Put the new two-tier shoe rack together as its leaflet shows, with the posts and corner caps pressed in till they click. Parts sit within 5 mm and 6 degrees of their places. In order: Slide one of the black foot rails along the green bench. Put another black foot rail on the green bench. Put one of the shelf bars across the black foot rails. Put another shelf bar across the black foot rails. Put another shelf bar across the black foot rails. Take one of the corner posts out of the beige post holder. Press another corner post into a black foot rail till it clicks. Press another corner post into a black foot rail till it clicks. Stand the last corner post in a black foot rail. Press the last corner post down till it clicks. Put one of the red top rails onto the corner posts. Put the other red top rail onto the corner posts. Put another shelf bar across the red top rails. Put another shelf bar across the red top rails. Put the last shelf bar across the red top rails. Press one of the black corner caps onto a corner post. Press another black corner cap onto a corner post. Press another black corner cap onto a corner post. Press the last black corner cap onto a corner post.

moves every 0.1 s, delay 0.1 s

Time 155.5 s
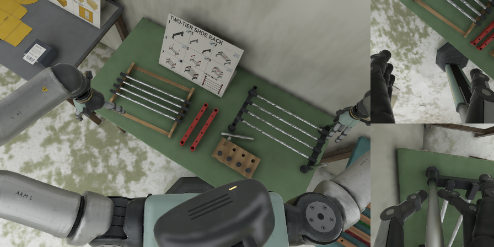C573 R679781334500600500464500407021t500480645i523585642m500520646r477588641e646667281 L422701323500600500600500501126t500576645i523426647m500426647r477426647e389604261

R501501500500500500500i500513491m500504500r500510493
Ri500511492r500506495
Ri500508494r500505496
Ri500505496r500505495
Ri500502498
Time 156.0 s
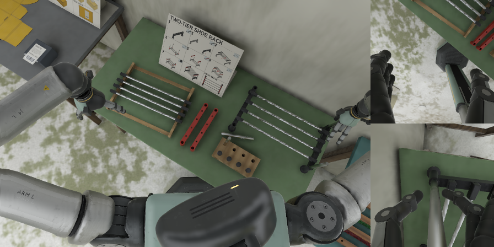C573 R680781334500600500464500407031t500475645i523601631m500524646r477600631e647666280 L423701324500600500600500501126t500576645i523426647m500426647r477426647e389604261

Rr500502498
hold
Ri500503498m500499500
R500501498r500504496
R500492498i500502498
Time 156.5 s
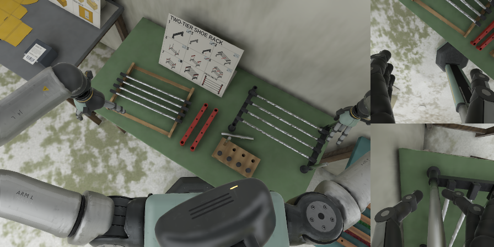C573 R679781334500600500464500407030t500475645i523602630m500523646r477600632e647666280 L423701324500600500600500501126t500576645i523426647m500426647r477426647e389604261

R500480499
R500469499r500502498
R499462498
R499459498
R499461499
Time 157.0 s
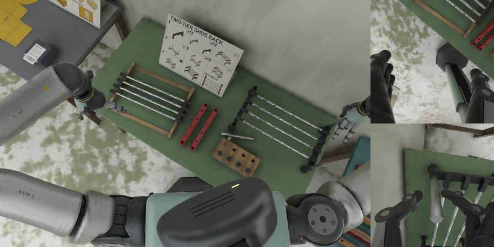C573 R680765334500600500464500407030t500475645i523603629m500523646r477598633e651658274 L423701324500600500600500501126t500576645i523426647m500426647r477426647e389604261

R498462500r500503498
R497463499
R486471497r500504496
R470483494m500501500
R456493491
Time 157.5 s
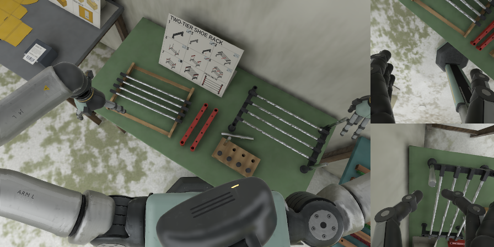C573 R676749334500600500465500407030t500475645i523603629m500523646r477601630e653653269 L423701324500600500600500501126t500576645i523426647m500426647r477426647e389604261

R449500490
R446503490500499501500
R445504490
R446504490
R445505489
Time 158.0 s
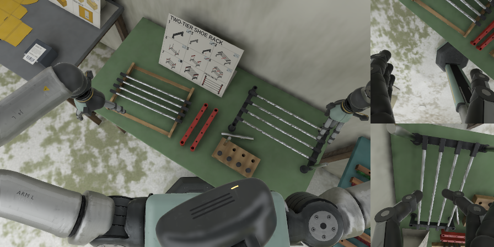C573 R648750330500600501465500406031t500475645i523603629m500524646r477602629e656653261 L423701324500600500600500501126t500576645i523426647m500426647r477426647e389604261

R446504490500499501500e496499510
R445504490e495496515 Le501497503
R446504490500499500500
R445504489
R446504490500499501500
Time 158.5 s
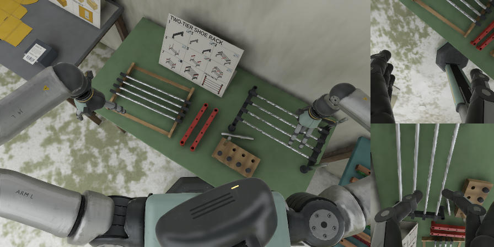C573 R618753325500600501467501406031t500475645i523603629m500524646r477602629e654653266 L423701324500600500600500501126t500576645i523426647m500426647r477426647e389604261

R447504490
R446504490e482498534 Le502500502
R447504490500499500500
R446504490
R445504489
